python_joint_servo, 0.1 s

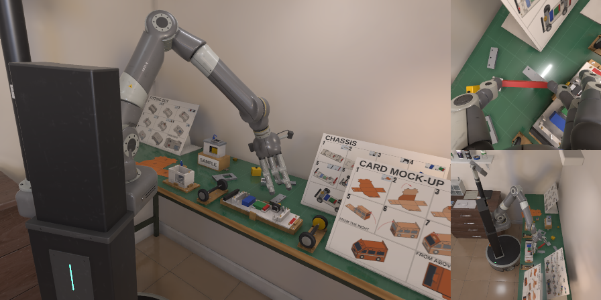R joints 8 31 -61 120 59 36 49, 371 -490 126, 28 -38 -88, -96 -17 -23, 92, tips 0 -61 176, 30 108 169, 0 55 178, -30 116 165. Torso joints 690. Base. Camera -641 -450 539, 93 15 -33, 19 -98 7
arm.servo_j([0.136, 0.540, -1.062, 2.087, 1.027, 0.625, 0.859])
arm.gripper.move(0.092)
arm.move_thumb(0.000, -0.061, 0.176)
arm.move_index(0.030, 0.108, 0.169)
arm.move_middle(0.000, 0.055, 0.178)
arm.move_ring(-0.030, 0.116, 0.165)
torso.move(0.690)
base.move(0.000, 0.000, 0.000)

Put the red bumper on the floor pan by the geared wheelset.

arm.servo_j([0.168, 0.620, -1.152, 2.059, 0.921, 0.719, 1.021])
arm.gripper.move(0.077)
arm.move_thumb(0.000, -0.057, 0.176)
arm.move_index(0.030, 0.109, 0.169)
arm.move_middle(0.000, 0.048, 0.178)
arm.move_ring(-0.030, 0.117, 0.164)
